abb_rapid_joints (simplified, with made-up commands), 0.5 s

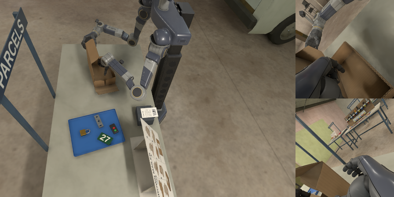R joints 34 20 -12 75 86 -84 -1, 509 -152 171, -14 97 -18, 99 14 1, 61, tips 15 9 124, 21 85 125, 4 85 125, -13 85 122, -27 87 109. L joints 52 56 -92 107 72 -62 -40, 412 62 116, 17 1 -98, -5 100 0, 48, tips 15 -4 125, 15 -90 126, 6 -44 74, -10 -40 66, -21 -39 59. Torso joints 597. Base. Camera 407 1045 1117, -22 -55 -80, -97 18 15
T_ROB_R: MoveAbsJ [33.9,20.1,-12.1,74.9,85.8,-83.6,-1.0], v10, fine, tool0;
T_ROB_R: g_MoveTo 60.8;
T_ROB_R: Set_thumb [14.9,9.1,124.3];
T_ROB_R: Set_index [20.8,84.7,125.3];
T_ROB_R: Set_middle [3.8,85.0,124.9];
T_ROB_R: Set_ring [-12.8,84.9,121.9];
T_ROB_R: Set_little [-27.5,87.1,109.0];
T_ROB_L: MoveAbsJ [52.5,56.4,-92.0,106.9,71.7,-62.1,-40.2], v10, fine, tool0;
T_ROB_L: g_MoveTo 47.7;
T_ROB_L: Set_thumb [15.0,-3.9,124.6];
T_ROB_L: Set_index [15.1,-89.6,125.7];
T_ROB_L: Set_middle [6.1,-43.7,74.1];
T_ROB_L: Set_ring [-9.8,-40.4,66.1];
T_ROB_L: Set_little [-21.3,-39.2,59.3];
Set_torso [597.3];
Set_base [0.0,0.0,0.0];

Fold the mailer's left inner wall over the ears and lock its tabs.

T_ROB_R: MoveAbsJ [33.8,19.8,-12.1,75.4,85.7,-83.5,-0.8], v10, fine, tool0;
T_ROB_R: g_MoveTo 60.7;
T_ROB_R: Set_thumb [15.0,8.9,123.6];
T_ROB_R: Set_index [20.8,84.5,125.3];
T_ROB_R: Set_middle [3.8,84.8,124.9];
T_ROB_R: Set_ring [-12.7,85.6,122.0];
T_ROB_R: Set_little [-27.4,86.4,109.1];
T_ROB_L: MoveAbsJ [52.6,56.3,-92.2,107.1,71.4,-62.0,-40.0], v10, fine, tool0;
T_ROB_L: g_MoveTo 47.6;
T_ROB_L: Set_thumb [15.0,-3.2,124.7];
T_ROB_L: Set_index [15.6,-91.5,125.8];
T_ROB_L: Set_middle [6.0,-43.7,79.2];
T_ROB_L: Set_ring [-9.8,-39.9,68.1];
T_ROB_L: Set_little [-20.9,-38.8,59.0];
Set_base [0.0,0.1,0.0];
